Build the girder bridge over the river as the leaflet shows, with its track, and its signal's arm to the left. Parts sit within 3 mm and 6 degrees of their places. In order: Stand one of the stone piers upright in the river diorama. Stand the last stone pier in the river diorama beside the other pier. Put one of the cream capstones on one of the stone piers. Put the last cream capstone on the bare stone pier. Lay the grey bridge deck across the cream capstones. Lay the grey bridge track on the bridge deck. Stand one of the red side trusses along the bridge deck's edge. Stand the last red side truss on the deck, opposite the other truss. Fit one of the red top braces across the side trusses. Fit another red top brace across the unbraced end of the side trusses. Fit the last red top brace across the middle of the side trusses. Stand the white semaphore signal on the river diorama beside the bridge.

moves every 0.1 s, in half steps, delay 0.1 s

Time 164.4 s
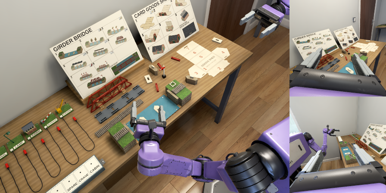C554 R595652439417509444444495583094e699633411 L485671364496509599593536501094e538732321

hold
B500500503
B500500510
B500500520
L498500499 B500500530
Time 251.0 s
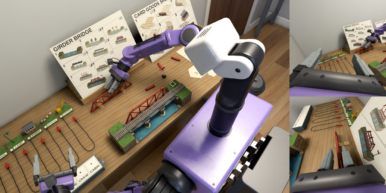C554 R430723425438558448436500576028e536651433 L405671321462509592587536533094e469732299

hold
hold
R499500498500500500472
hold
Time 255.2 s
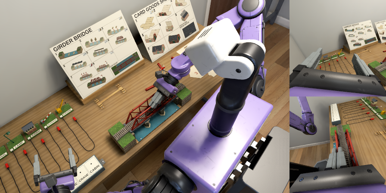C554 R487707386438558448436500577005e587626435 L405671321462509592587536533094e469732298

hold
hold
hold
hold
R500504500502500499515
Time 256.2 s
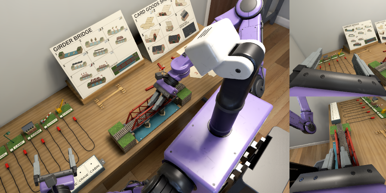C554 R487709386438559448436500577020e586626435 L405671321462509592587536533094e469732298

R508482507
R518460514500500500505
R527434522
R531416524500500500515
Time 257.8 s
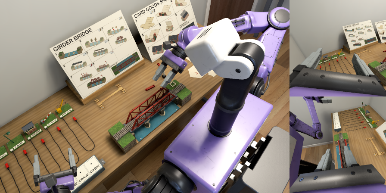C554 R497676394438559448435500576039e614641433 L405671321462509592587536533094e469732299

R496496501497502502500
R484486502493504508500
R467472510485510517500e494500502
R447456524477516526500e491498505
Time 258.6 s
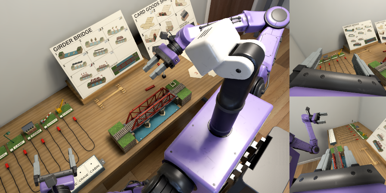C554 R484665401420535451448502585039e612641434 L405671321462509592587536533094e469732298

R416472694478582533500e480506513
R435504724482594519500
R463542743487602503500e477512516
R494580744490602485500e477512516
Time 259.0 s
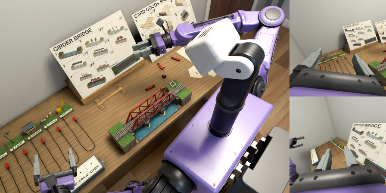C554 R471661431402516487488508599039e608642436 L405671321462509592587536533094e469732299

R527612731492598468500e477512516
R553632703493588455500e477508513
R573638667490576449500e479510512
R580634628489562447500e480508510
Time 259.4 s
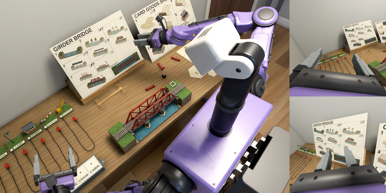C554 R474677467412531535540510591039e605644439 L405671321462509592587536533094e469732299

R579618591487550451500e485508510
R567592559489536460500e485504507
R547562534491524472500e491502505
R526534517
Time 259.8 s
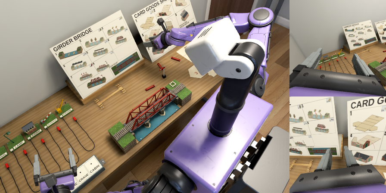C554 R487696482436555554565501576039e602645440 L405671321462509592587536533094e469732299

hold
R504504502
hold
hold
R522494503
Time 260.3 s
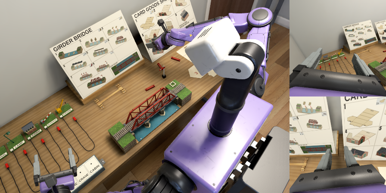C554 R488698483439557555567500574039e602646440 L405671321462509592587536533094e469732299

R548492506500498500500
R577504511500494500500
R597526513499490498496
R604548512499486498500
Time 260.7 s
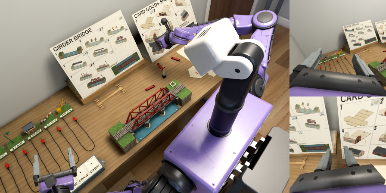C554 R494698484439557554566500575039e609650439 L405671321462509592587536533094e469732299

R603562511499482498500e592682433
R600572510499482498500e576668419
R602578514499482498500e562630413
R599582516499484498500
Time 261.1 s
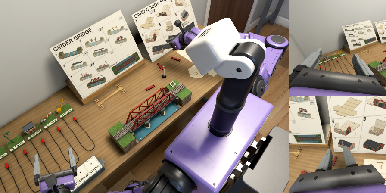C554 R510706486434558548559500580035e624676429 L405671321462509592587536532094e469732298

R592584519502484499500
R572584520
R549580520502494499500
R527556515
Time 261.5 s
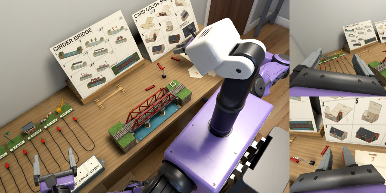C554 R525719489431558542552500585035e632690417 L405671321462509592587536533094e469732298

R512532509
hold
hold
hold
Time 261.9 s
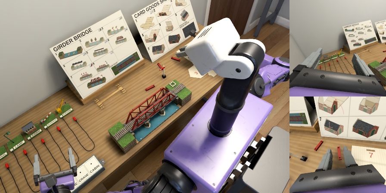C554 R528726491431559542551500586035e632691415 L405671321462509592587536533094e469732299

hold
R488524507
R474548513499500498500
R470560516
R472556517
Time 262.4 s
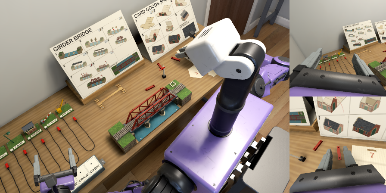C554 R527729491431559542552500586035e631690417 L405671320462509592587536533094e469732299

R480544513
R486532508
R491518505
hold
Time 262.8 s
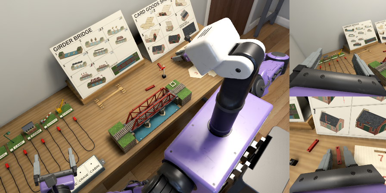C554 R523737494431559541551500586035e628689422 L405671321462509592587536533094e469732299

hold
R500500500500500500464
hold
hold
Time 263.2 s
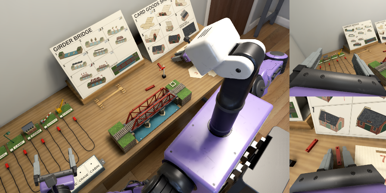C554 R522739494431559542551500586015e627689423 L405671321462509592587536533094e469732299

hold
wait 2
R499480498
R495456497
R483428488
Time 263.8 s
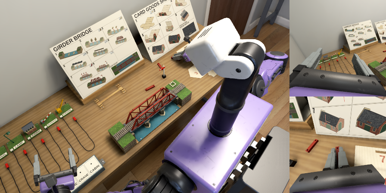C554 R522737494431559542551500586011e627688423 L405671321462509592587536533094e469732299

R470410475500504500500
R454402455500506500500
R438404434500508500500e489480519
R430412418500508500500e482464529
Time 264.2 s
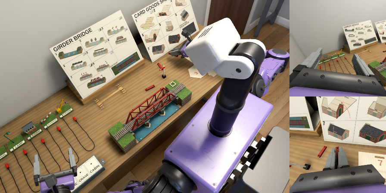C554 R517724490432560543553500585011e627686424 L405671321462509592587536533094e469732299

R423422405500510500500e475434543
R424432397500510500500e465396553
R423442390500512500500e447362559
R424450384500512500500
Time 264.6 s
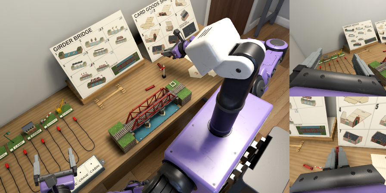C554 R505711475435560547558499582011e624677430 L405671321462509592587536533094e469732299

R425456379498512501500
R428462376498512501500
R430466372498512501500
R433470370498512501500
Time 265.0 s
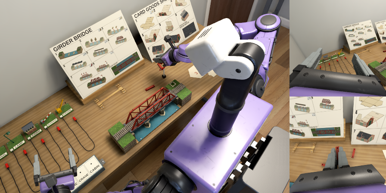C554 R494704456438560551563499577011e611652438 L405671321462509592587536533094e469732299

R436472367498512501500
R439476365500512500500
R444478364500512500500
R445482362500512500500
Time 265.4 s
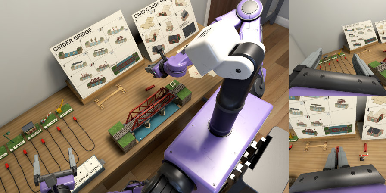C554 R484699435442560555569500572011e587633439 L405671321462509592587536533094e469732299

R448486360500512500500
R453490359500510500500
R456492357500510500500
R461496357498508501500
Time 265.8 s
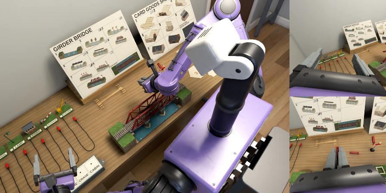C554 R474697410446559560574499567011e555621428 L405671321462509592587536533094e469732299

R464500360498508501500
R471506373
R479510389500504500500
R488516413
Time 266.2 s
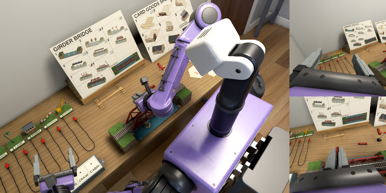C554 R469697391448559562577500564011e541620417 L405671321462509592587536533094e469732298

R494520434
R498518458
hold
hold
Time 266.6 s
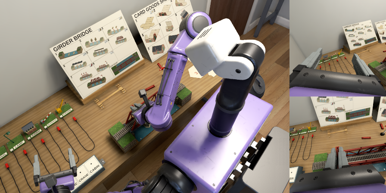C554 R468700381449559562577500564011e531621408 L405671321462509592587536533094e469732298

hold
hold
R500504500
R500510500
R500514500
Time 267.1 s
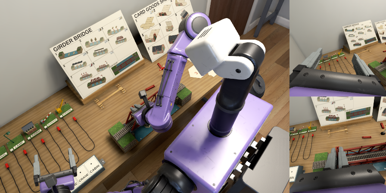C554 R468700380449559562577500564011e530621408 L405671321462509592587536533094e469732298

R500516500
R500518500
R501518502
R501514502
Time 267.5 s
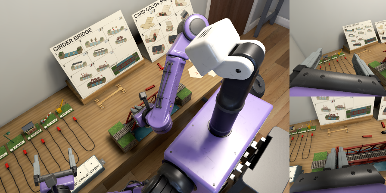C554 R468703380449559562577500564011e529622407 L405671321462509592587536533094e469732298

hold
hold
hold
hold
R498504501500500500515
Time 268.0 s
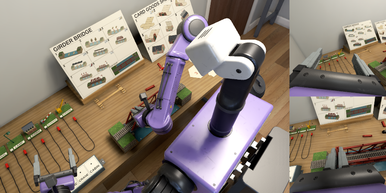C554 R468704380449559562577500564011e528623407 L405671320462509592587536533094e469732298

hold
hold
hold
hold
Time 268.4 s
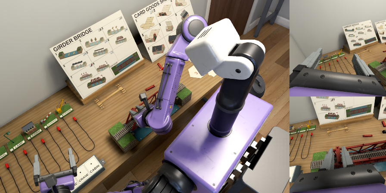C554 R468704381449559562577500564026e528623407 L405671321462509592587536533094e469732298

hold
R508484494
R511468489
R505456493
R498456504
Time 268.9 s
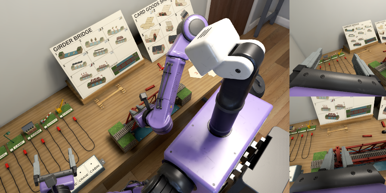C554 R469702380448559562577500564026e529622407 L405671321462509592587536533094e469732298

R493470511
hold
hold
R500498500
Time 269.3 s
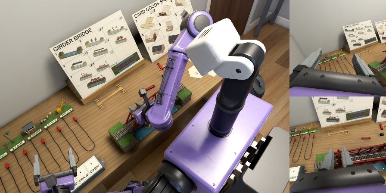C554 R468697381448559562577500564026e532620408 L405671321462509592587536533094e469732298

hold
hold
hold
B500500499
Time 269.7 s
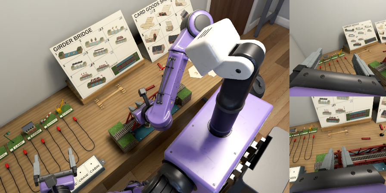C554 R468697380449559562577500564026e532620408 L405671321462509592587536533094e469732298

B500500490
B500500473
B500500454
R502500506 L502498506 B500500441
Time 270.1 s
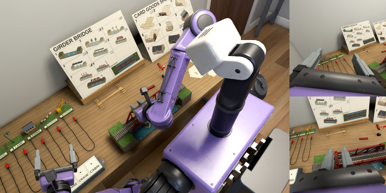C554 R471697384452559565580500560026e535620409 L405671327466509594589536528094e468732301

B500500436
L501500504 B500500438
B500500448
B500500463
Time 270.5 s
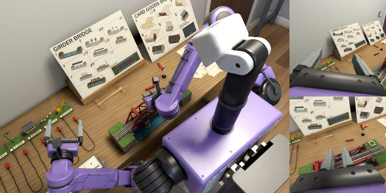C554 R485697398464559572589500545026e552620410 L409671354484509598592536512094e467732316

L500500497 B500500482
R498500496 L498500496
hold
L498500496
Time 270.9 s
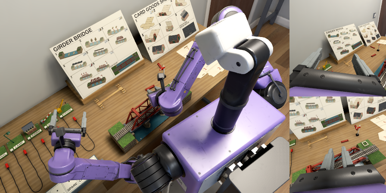C554 R489697401468559574592500540026e558620410 L411671361489509599593536507094e467732321

hold
hold
hold
hold
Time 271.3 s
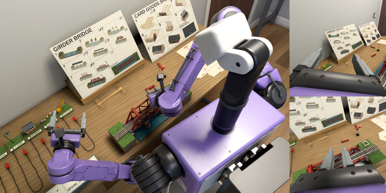C554 R489697400467559574591500540026e558620409 L411671360488509599593536508094e467732321

R499492519497500498500
R498486543491498496515
R497500572483496493500
R498524592477494491535
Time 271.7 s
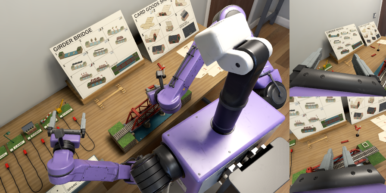C554 R488695404468562572591500541040e560620411 L411671360488509599593536508094e467732321

R496550601472494487500
R495566602469492485515
R493578599467492484500
R492586593469492485500
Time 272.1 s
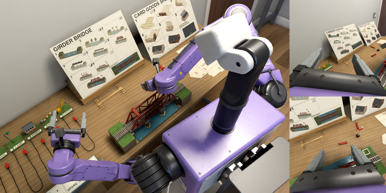C554 R487703419471574560590500544080e570628423 L411671360488509599593536508094e467732321

R492592583469492485500
R492596576472492487500
R490592562478494489500
R490584547486496492500
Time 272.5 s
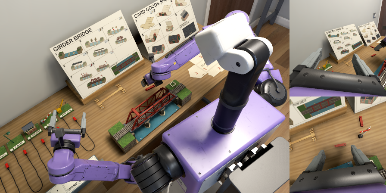C554 R486718433475585546588500548080e575640431 L411671360488509599593536508094e467732321

R493558527
R496532512
hold
hold
